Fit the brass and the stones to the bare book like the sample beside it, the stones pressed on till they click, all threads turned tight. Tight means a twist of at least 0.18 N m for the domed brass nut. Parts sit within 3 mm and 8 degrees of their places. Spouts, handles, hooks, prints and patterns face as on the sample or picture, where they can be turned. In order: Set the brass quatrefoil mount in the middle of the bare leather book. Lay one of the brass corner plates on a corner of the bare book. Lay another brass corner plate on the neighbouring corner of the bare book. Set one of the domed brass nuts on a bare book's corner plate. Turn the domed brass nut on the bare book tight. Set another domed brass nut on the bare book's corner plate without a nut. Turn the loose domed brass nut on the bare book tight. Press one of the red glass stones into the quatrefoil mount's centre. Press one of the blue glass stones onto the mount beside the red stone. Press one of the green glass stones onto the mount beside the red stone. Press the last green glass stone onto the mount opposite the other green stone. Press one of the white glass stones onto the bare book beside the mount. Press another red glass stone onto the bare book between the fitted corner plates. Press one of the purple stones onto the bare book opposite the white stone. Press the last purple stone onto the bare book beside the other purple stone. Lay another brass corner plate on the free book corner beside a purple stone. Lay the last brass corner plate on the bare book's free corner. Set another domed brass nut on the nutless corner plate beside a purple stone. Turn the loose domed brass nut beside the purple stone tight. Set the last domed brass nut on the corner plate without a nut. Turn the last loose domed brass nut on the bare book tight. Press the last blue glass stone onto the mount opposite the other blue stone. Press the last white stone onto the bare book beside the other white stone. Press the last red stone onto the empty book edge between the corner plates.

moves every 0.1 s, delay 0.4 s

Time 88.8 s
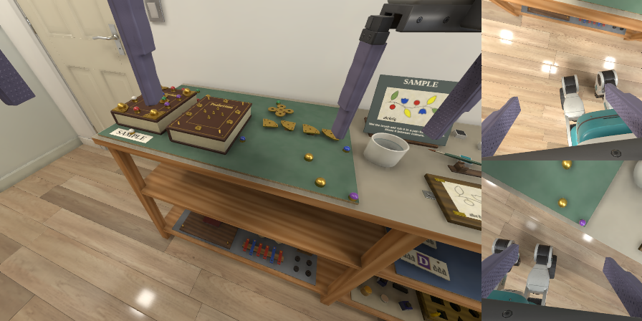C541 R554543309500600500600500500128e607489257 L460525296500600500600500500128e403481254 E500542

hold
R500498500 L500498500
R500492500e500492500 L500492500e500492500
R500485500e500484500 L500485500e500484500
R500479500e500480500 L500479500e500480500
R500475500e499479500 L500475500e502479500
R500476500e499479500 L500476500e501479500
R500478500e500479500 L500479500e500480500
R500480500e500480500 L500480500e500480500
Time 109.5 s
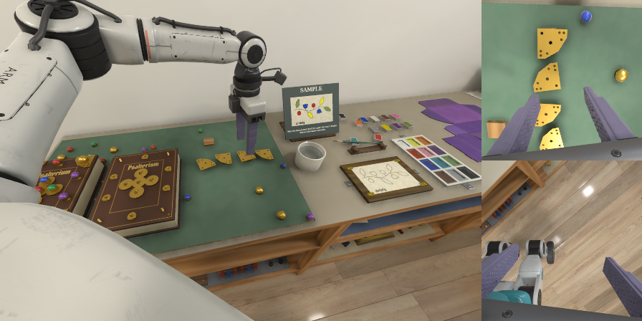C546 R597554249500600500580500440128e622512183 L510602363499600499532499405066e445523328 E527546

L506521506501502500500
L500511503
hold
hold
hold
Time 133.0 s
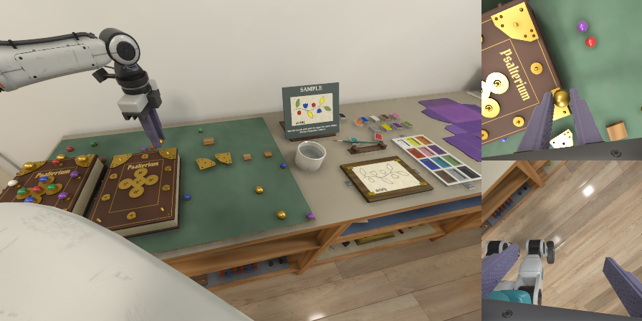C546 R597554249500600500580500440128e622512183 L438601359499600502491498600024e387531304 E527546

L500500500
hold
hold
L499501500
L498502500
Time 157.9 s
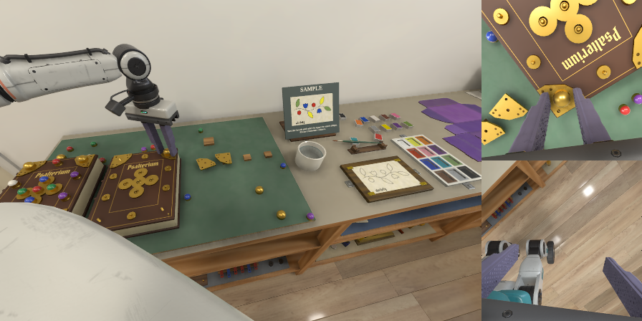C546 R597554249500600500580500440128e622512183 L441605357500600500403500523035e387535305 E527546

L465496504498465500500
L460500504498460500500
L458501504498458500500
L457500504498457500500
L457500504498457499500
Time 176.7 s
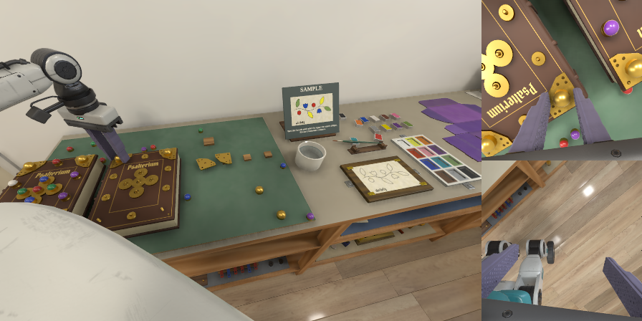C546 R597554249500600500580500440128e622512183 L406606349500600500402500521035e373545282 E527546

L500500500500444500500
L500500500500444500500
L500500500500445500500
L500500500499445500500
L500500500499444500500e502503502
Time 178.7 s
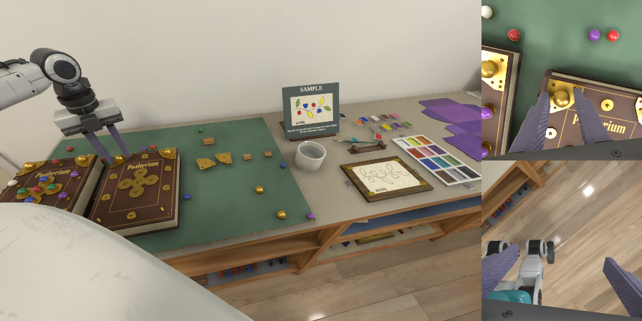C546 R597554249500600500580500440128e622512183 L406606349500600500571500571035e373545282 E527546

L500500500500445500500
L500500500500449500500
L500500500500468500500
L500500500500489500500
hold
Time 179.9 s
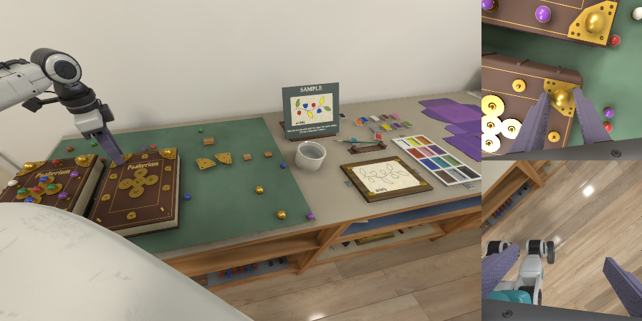C546 R597554249500600500580500440128e622512183 L406606349500600500447500585035e373545282 E527546

L500500500500524500500
L500500500500544500500
L500500500500553500500e501503500
L500500500500555499500
L500500500500556499500
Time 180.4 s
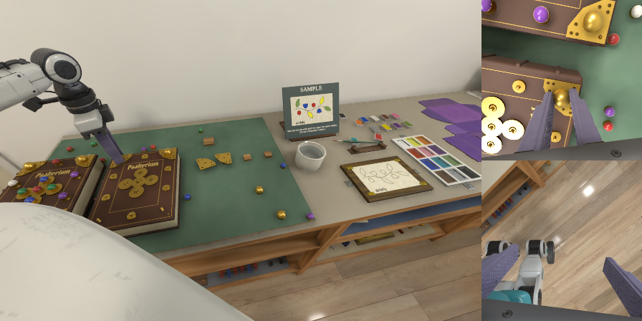C546 R597554249500600500580500440128e622512183 L406606349500600500461500592023e373545282 E527546

L500500500501556500500
L500500500501556500500
L500500500500555500500
L500500500500555500500e501503500
L500500500500556500500
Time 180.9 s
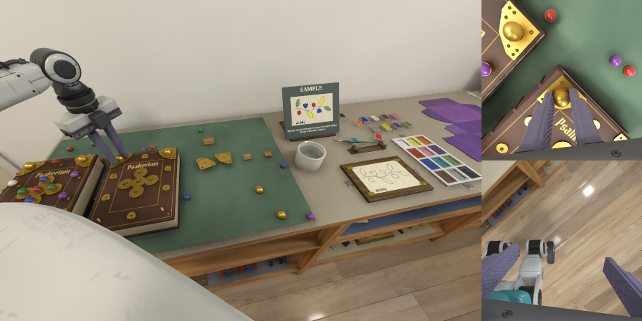C546 R597554249500600500580500440128e622512183 L406606349500600500559500580023e373545282 E527546

L500500500500556500500
L500500500500555500500
L500500500500555500500
L500500500500556499500
L500500500500556499500e501504499
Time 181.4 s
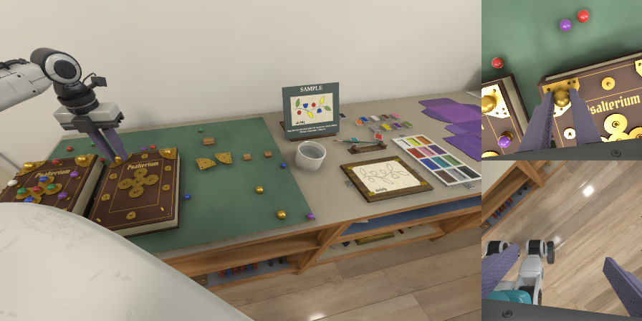C546 R597554249500600500580500440128e622512183 L406606349500600500600500498023e373546282 E527546

L500500500500555500500
L500500500501555500500
L500500500501556500500
L500500500500556500500
L500500500500556500500
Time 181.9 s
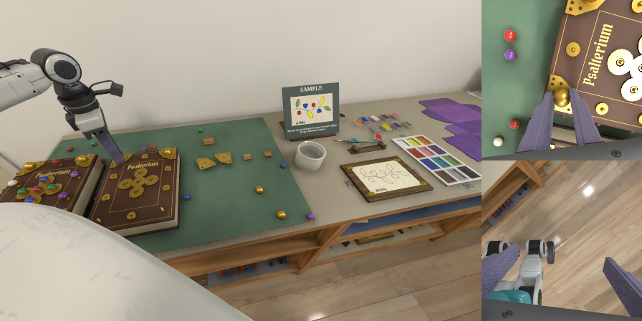C546 R597554249500600500580500440128e622512183 L406606349500600500538499408023e373546283 E527546

L500500500500555500500
L500500500500555500500e501503500
L500500500500556500500
L500500500500556499500
L500500500500555499500
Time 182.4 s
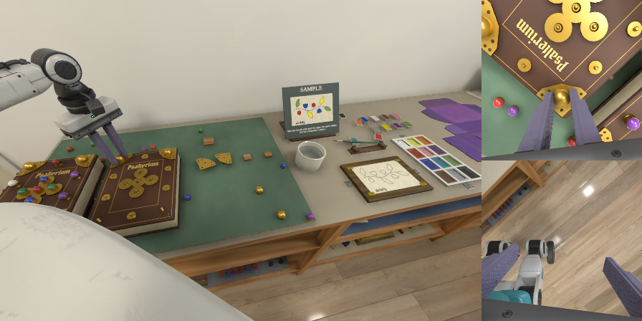C546 R597554249500600500580500440128e622512183 L406606349500600500447500415023e373545282 E527546

L500500500501551500512
L500500500501532500500
L500500500500512499500
hold
hold
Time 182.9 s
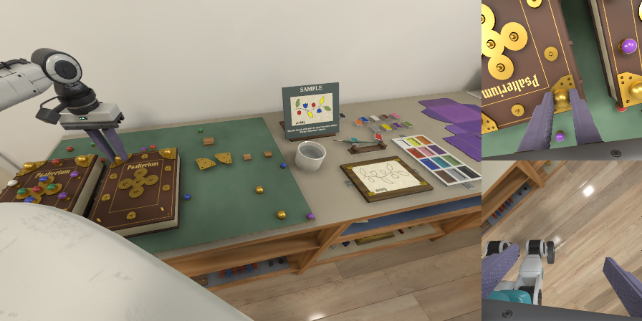C546 R597554249500600500580500440128e622512183 L406606349500600500401500512023e373545282 E527546

hold
L500500500500495500500
L500500500500475500500
L500500500500454500500e501501501
L500500500499445500500
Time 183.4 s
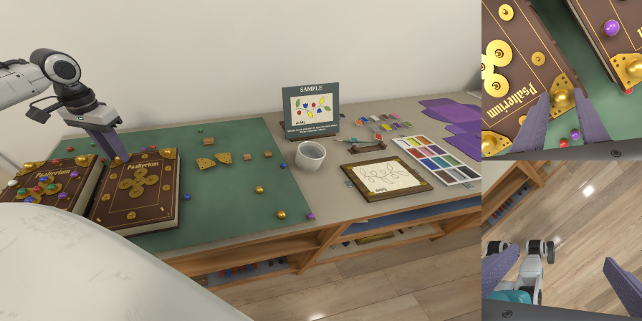C546 R597554249500600500580500440128e622512183 L406606349501600500403501523035e373545282 E527546

L500500500499443500500
L500500500500443501500e500501499
L501500500500443501500
L500500500500443500500
L500500500500443500500
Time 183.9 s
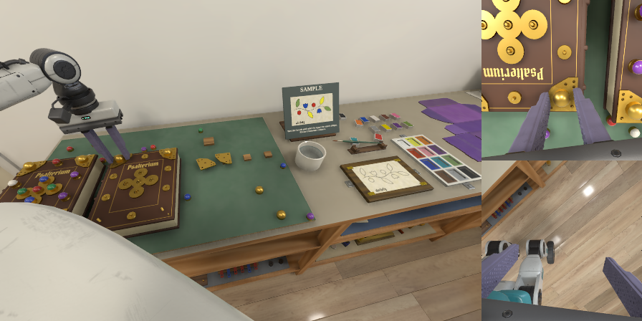C546 R597554249500600500580500440128e622512183 L406606350501600500416500446035e373545282 E527546

L500500500500443500500e501503500
L500500500499443500500
L500500500499442500500
L500500500500442500500
L500500500500443500500
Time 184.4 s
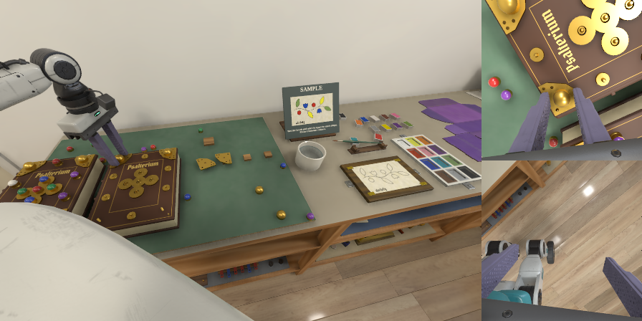C546 R597554249500600500580500440128e622512183 L406606349500600500508500400035e373546282 E527546

L500500500500443500500
L500500500500443500500e501503500
L500500500499443500500
L500500500499443500500
L500500500500447500500
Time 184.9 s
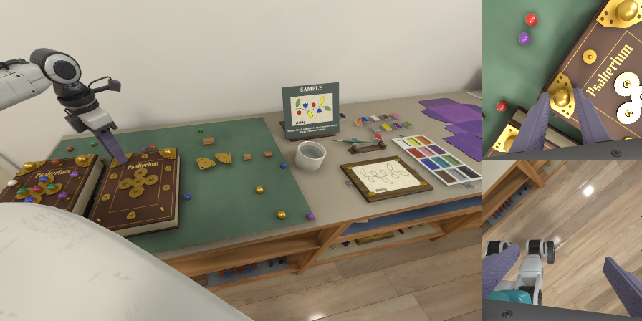C546 R597554249500600500580500440128e622512183 L406606350500600500592500462035e373545282 E527546

L500500500500467500500
L500500500500488500500
hold
hold
L500500500500500500478
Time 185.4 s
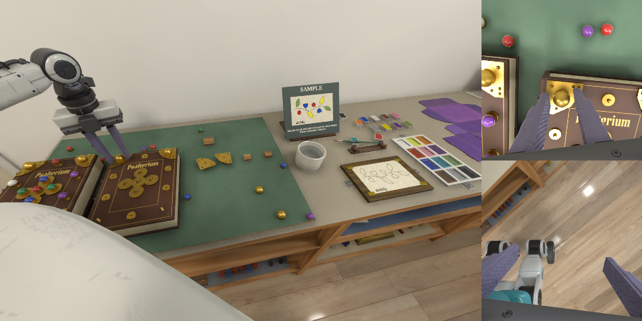C546 R597554249500600500580500440128e622512183 L406606350500600500587500549035e373545282 E527546

hold
hold
hold
hold
hold
L500500500500504500500
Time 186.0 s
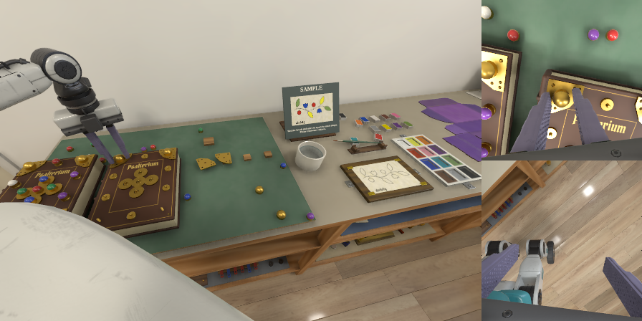C546 R597554249500600500580500440128e622512183 L406606350500600500585500553024e373545282 E527546

L500500500500520500500
L500500500500537500500
L500500500500544500500e501502500
L500500500500545499500
L500500500500546499500
L500500500500544500500
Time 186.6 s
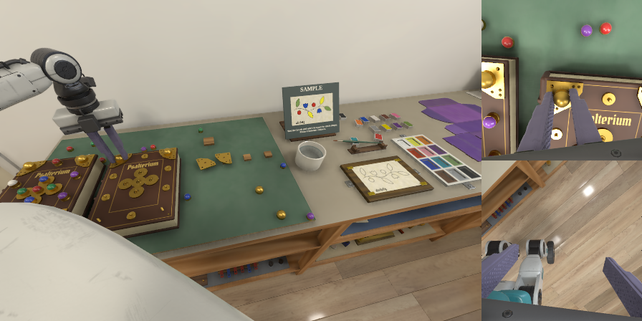C546 R597554249500600500580500440128e622512183 L406606350500600500596500526023e373545282 E527546

L500500500500533500500
L500500500501521500500
L500500500501516500500
L500500500500516500500
L500500500500515500500
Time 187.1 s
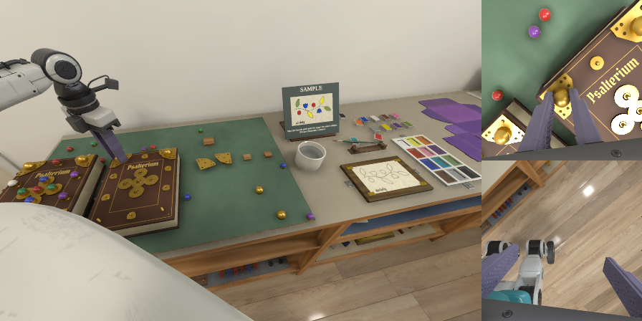C546 R597554249500600500580500440128e622512183 L406606350500600499587499450023e373545283 E527546

L500500500500517500500e501504500
L500500500500528500500
L500500500500539500500
L500500500500545500500
L500500500500544500500
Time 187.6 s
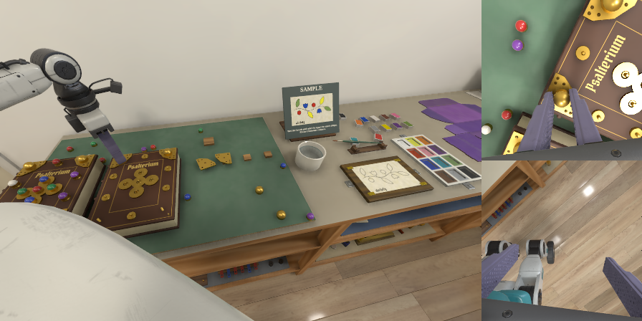C546 R597554249500600500580500440128e622512183 L406606350500600500567500426023e373546282 E527546

L500500500500536500500
L500500500500528500500
L500500500500524500500
L500500500500523500500
L500500500500522500500
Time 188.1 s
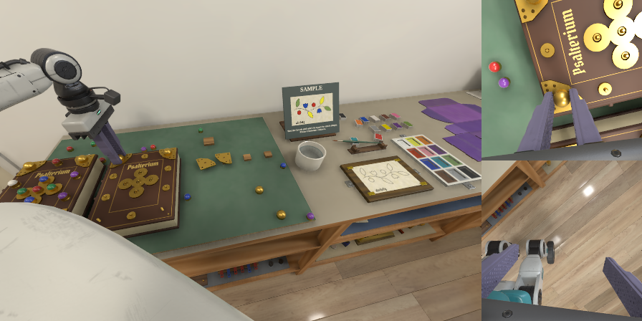C546 R597554249500600500580500440128e622512183 L406606349500600500498500400023e373545282 E527546

L500500500500522500500
L500500500500523500500e501504499
L500500500500522500500
L500500500500516500500
L500500500500511500500
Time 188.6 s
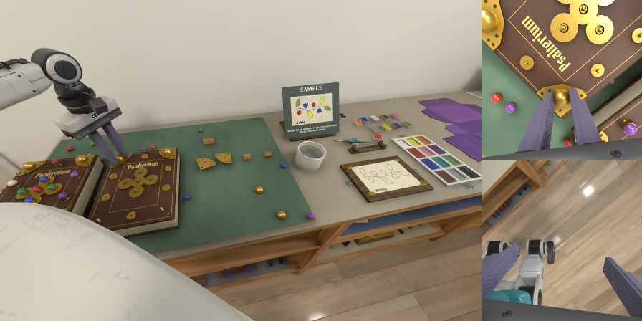C546 R597554249500600500580500440128e622512183 L406606349500600500455500411023e373545283 E527546

L500500500500499500500
hold
hold
hold
hold
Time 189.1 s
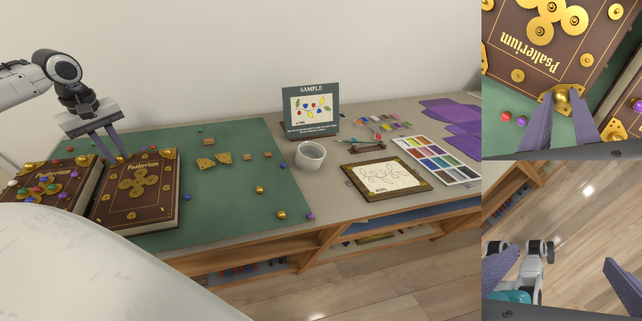C546 R597554249500600500580500440128e622512183 L406607349500600499436500423024e373546283 E527546

L500500500500506500500
L500500500500511500500
L500500500500509500500
hold
hold
L500500500500501500511
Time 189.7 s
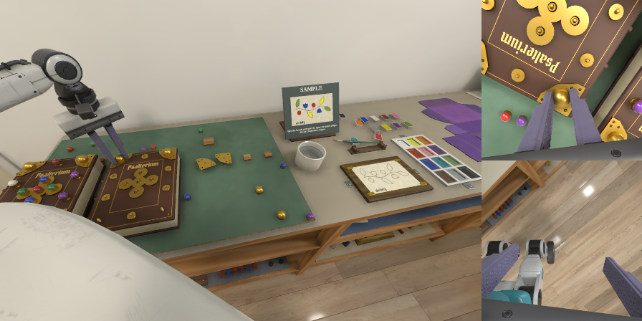C546 R597554249500600500580500440128e622512183 L406607349500600500432500427024e373546283 E527546

hold
hold
hold
hold
hold
L500492500
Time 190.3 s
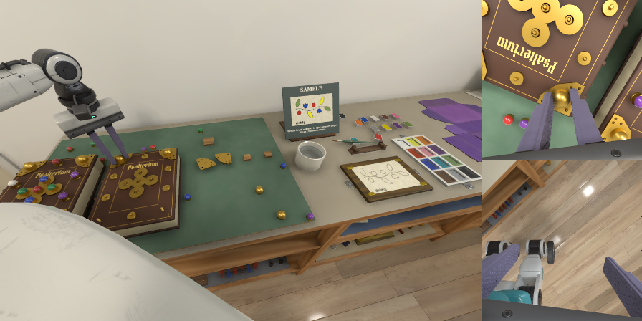C546 R597554249500600500580500440128e622512183 L406607349500600500430500429035e373546283 E527546

L499483500500499500500
L493480503499493499500
L486481506499486498500
L474488511498475497500
L464496516497464496500
L458500518498459495500
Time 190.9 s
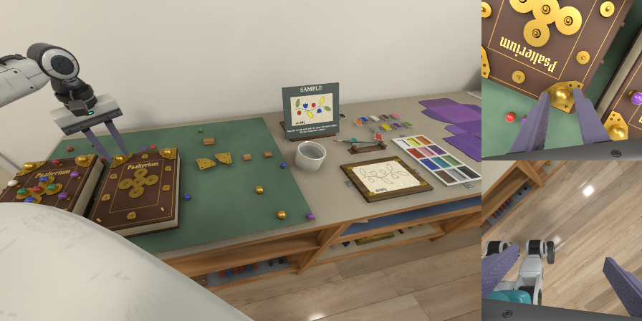C546 R597554249500600500580500440128e622512183 L405602350500600500431500428035e373545283 E527546

L457500519499457495500
L456500519500457495500
L456501519501457495500
L456501519502456495500
L456500520503456496500
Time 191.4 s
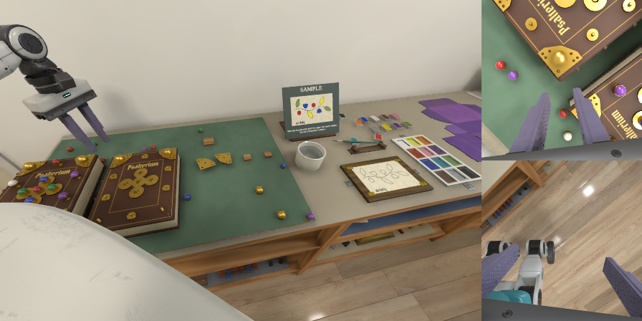C546 R597554249500600500580500440128e622512183 L388598357510600498484500401035e374544285 E527546

L456500520504456497500
L455501520504456497500
L455505520505457498500
L457510519505458499500
L464523516505465499500
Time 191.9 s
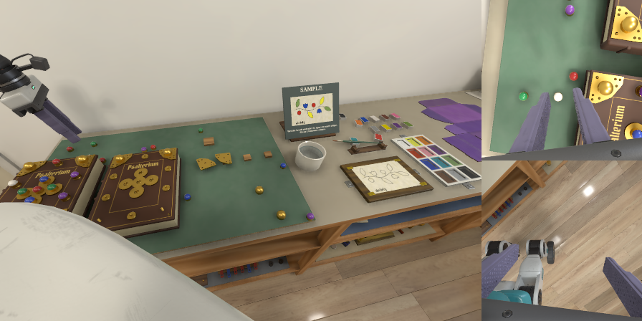C546 R597554249500600500580500440128e622512183 L364597367517598512562499422035e375542289 E527546

L473535513504473500500
L483533508503484501500
L492523503502494501500
L498511501
L499503500500500501500
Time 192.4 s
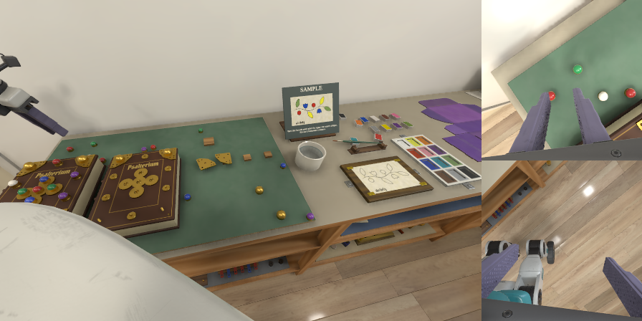C546 R597554249500600500580500440128e622512183 L344603376507596528598499479035e378541293 E527546

hold
hold
L501507501
L501513502500500499500
L501515501
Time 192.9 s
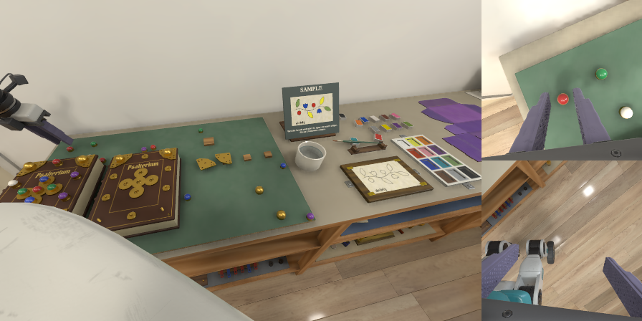C546 R597554249500600500580500440128e622512183 L339613378502595531600500494035e379542294 E527546

L500515500
L500511500
L500507500
L500504500
hold
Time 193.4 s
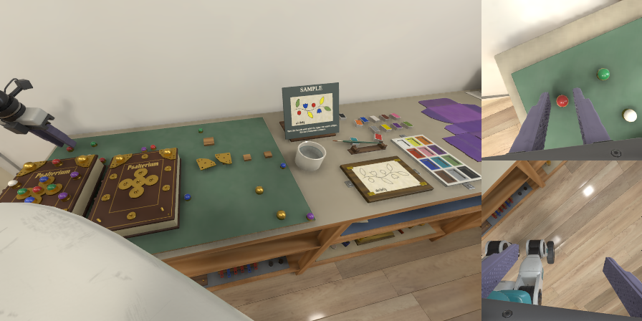C546 R597554249500600500580500440128e622512183 L339618378502595531600499494035e380543296 E527546

hold
L500500500500500500465
hold
hold
hold
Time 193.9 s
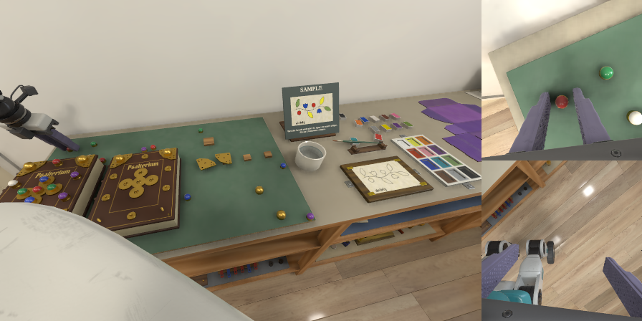C546 R597554249500600500580500440128e622512183 L339622378502595531600499494035e381544297 E527546

hold
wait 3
L508490495500505500500
L517480490500511500500
L529470484500518500500
L538463479500525499500
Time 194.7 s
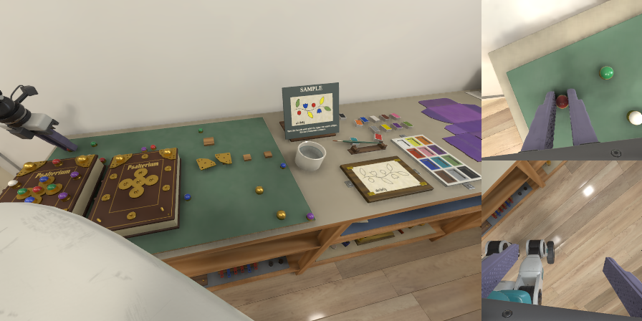C546 R597554249500600500580500440128e622512183 L339622378502595531600499494018e381544297 E527546

L542461476500529499500
L545465474499530500500
L550474472499532500500
L553484470499535499500e496506484
L555493469499537498500
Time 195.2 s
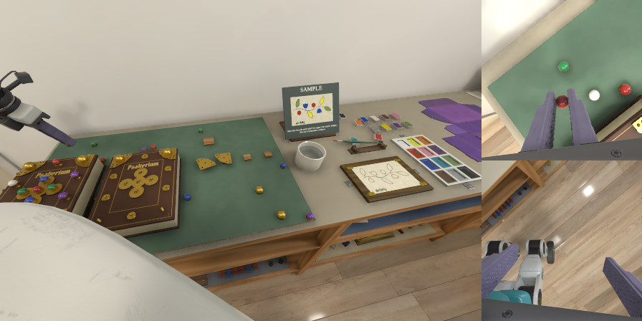C546 R597554249500600500580500440128e622512183 L353607371511595529593500463018e372543282 E527546

L557499469499538498500
L557501468498537499500
L557501468498537499500
L557501468499538499500e501503504
L557501468499538499500
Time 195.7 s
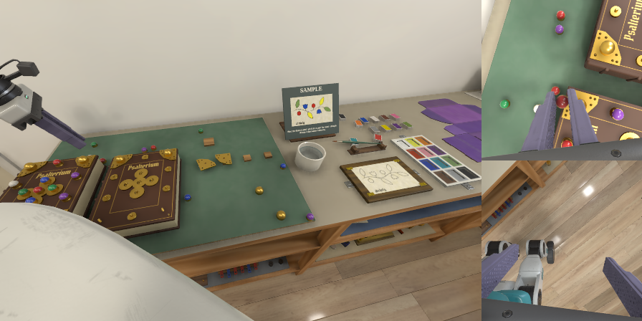C546 R597555249500600500580500440128e623513183 L384597353527595515546501411018e369546269 E527546

L556500468499537499500
L554501468498536499500
L546506474498530499500
L535511480499523499500
L521514488499513498500
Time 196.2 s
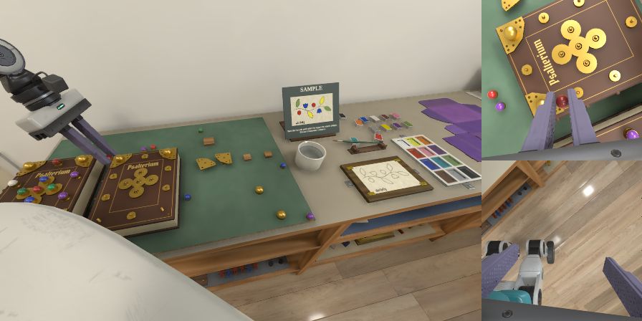C546 R597554249500600500580500440128e622512183 L414597336529596494479501402018e369545271 E527546

L509514495499505499500
L502509498
hold
L500500500
hold
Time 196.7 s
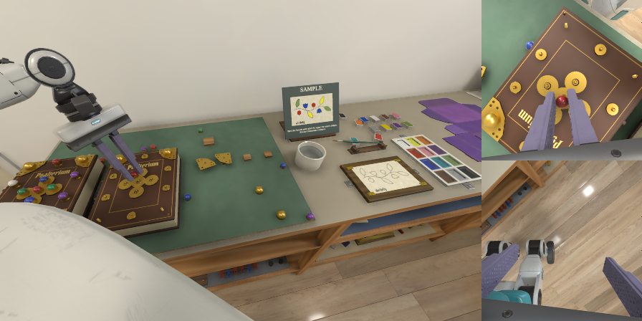C546 R597554249500600500580500440128e622512183 L430601328526595483446500416018e370544277 E527546

hold
L500502500
L500504500
L500505500
L500505500
L500505500
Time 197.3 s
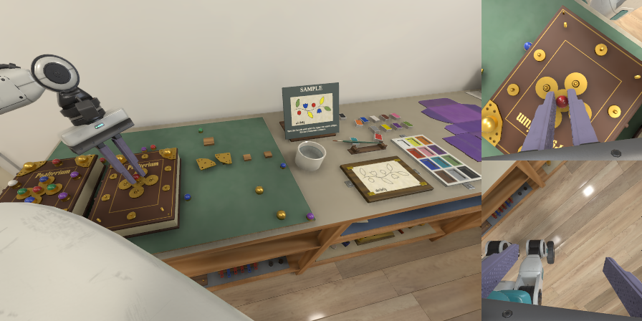C546 R597554249500600500580500440128e622512183 L430603327525595483446500416018e371543277 E527546

L500505500
hold
hold
hold
L500505500
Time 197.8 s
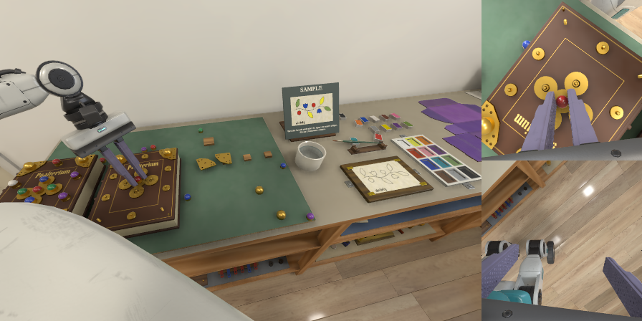C546 R597554249500600500580500440128e622512183 L430606327525595483446500416018e371543277 E527546

L500508500
L500509500
hold
L500504501500500500500
L500499500
L500498500
hold
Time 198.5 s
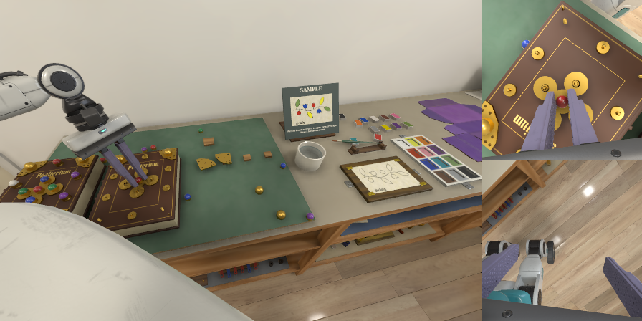C545 R597554249500600500580500440128e622512183 L430606328526595483445500416018e370543277 E527546

hold
hold
L500500500
hold
hold
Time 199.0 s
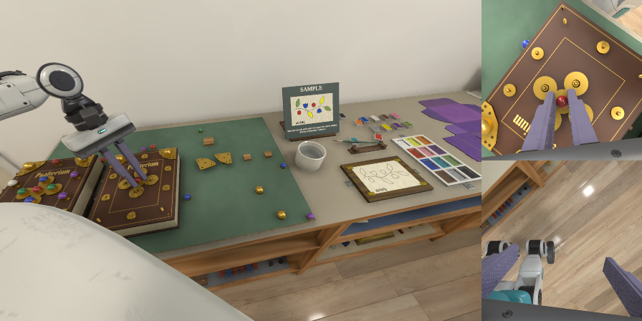C546 R597554249500600500580500440128e622512183 L430606327526595483445500416018e370543276 E527546

hold
L500500500500500500510
hold
hold
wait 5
L500491500
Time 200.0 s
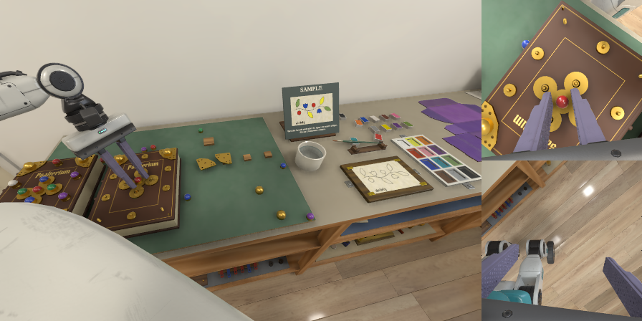C546 R597554249500600500580500440128e622512183 L430606327526595483445500416028e370543277 E527546

L502482501
L510478503
L521480506501502501505
L537488510502503503500
L551496514502504504500
L558500516502504504500
L560500517503504504500
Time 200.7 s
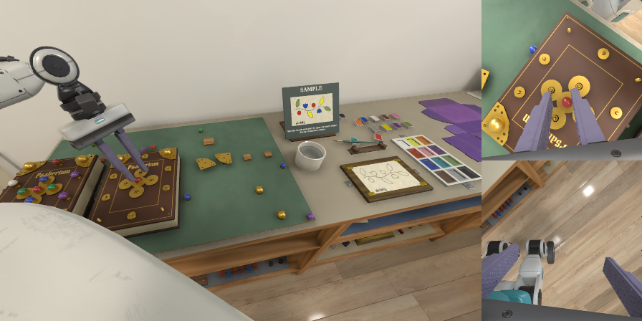C546 R597554249500600500580500440128e622512183 L433599328525595484445500416028e371543278 E527546

L561500517504504503500
L562500516504504503500e549489545
L561500516504504503500
L561499517504504503500
L561500517504504503500
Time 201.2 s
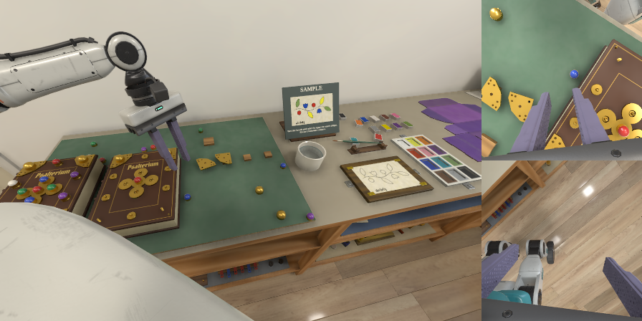C546 R597554249500600500580500440128e622512183 L466597337516598487438499421033e390539309 E527546

L561500517504505503500
L561500517504505503500e567492517
L561501517504504503500e568492510
L560505518505504503500
L558511517505504503500
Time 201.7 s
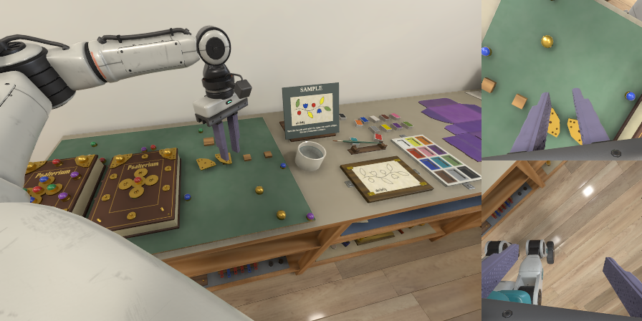C546 R597554249500600500580500440128e622512183 L499597346508599492432499427033e423534327 E527546

L548525514504504502500
L536537511503503501500
L521535508
L508525505
L500513503
